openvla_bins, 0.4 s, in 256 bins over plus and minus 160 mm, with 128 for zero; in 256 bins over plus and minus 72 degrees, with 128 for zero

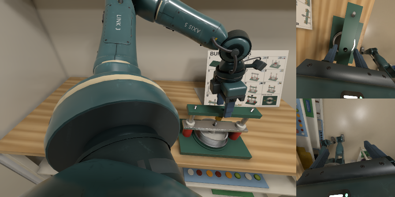R 350 341 -68, 0 77 64, 30 61 -74, 110. L 259 31 429, 25 76 60, -8 63 -77, 51. Base. Head 72 39. Camera 483, 0 -77 -64

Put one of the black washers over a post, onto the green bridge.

128 128 128 128 128 128 255 94 102 115 128 141 139 78 128 128 128 128 128
